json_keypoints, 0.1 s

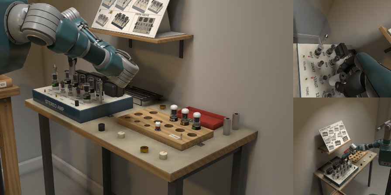R 495 40 1008, -3 3 -100, 92 38 -1, 18, tips 15 29 124, 24 62 125, 6 63 125, -9 40 60, -20 37 55. Base. Camera -825 -877 1361, 87 38 -31, 40 -92 1
{"arm": {"points": [497.7, 37.0, 1128.1, 477.1, 33.1, 1008.4, 512.4, 47.7, 1007.9], "thumb": [14.8, 29.2, 124.0], "index": [24.0, 61.9, 125.3], "middle": [5.9, 63.0, 124.6], "ring": [-9.5, 39.6, 59.5], "little": [-20.1, 37.1, 55.2]}, "base": [0.0, 0.0, 0.000]}

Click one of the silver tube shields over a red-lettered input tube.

{"arm": {"points": [516.5, 85.5, 1118.9, 504.7, 82.9, 998.9, 526.3, 91.6, 998.9], "thumb": [17.7, 53.0, 115.1], "index": [21.6, 49.3, 120.7], "middle": [5.6, 52.3, 119.9], "ring": [-9.6, 39.7, 58.9], "little": [-19.5, 37.1, 55.5]}}
